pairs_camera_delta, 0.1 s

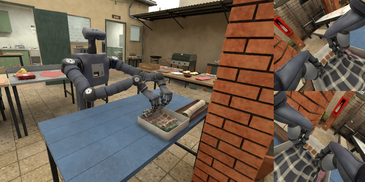R 126 110 942, 17 93 33, 83 4 -55, 0, tips 16 36 125, 22 49 125, 3 52 124, -13 47 122, -28 49 109. L 195 94 1005, -8 99 11, -46 -14 88, 0, tips 16 -39 124, 22 -52 126, 4 -51 124, -13 -47 122, -28 -49 109. Base. Camera 529, 4 -95 -32

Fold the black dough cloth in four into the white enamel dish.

R: position x=+14 y=+16 z=-11 rotation rx=-0.4 ry=+0.0 rz=-0.2 thumb thumb_x=+5 thumb_y=+41 thumb_z=-23 index index_x=-4 index_y=-23 index_z=-13 middle middle_x=+2 middle_y=-9 middle_z=-5 little little_x=+0 little_y=+0 little_z=+0 | L: position x=+15 y=+16 z=-10 rotation rx=-0.7 ry=+0.1 rz=-0.8 thumb thumb_x=+4 thumb_y=-39 thumb_z=-22 index index_x=-4 index_y=+26 index_z=-13 middle middle_x=+1 middle_y=+8 middle_z=-4 ring ring_x=+0 ring_y=+0 ring_z=+0 little little_x=+0 little_y=+0 little_z=+0 | base forward=+0 left=+0 turn_left=+0.0
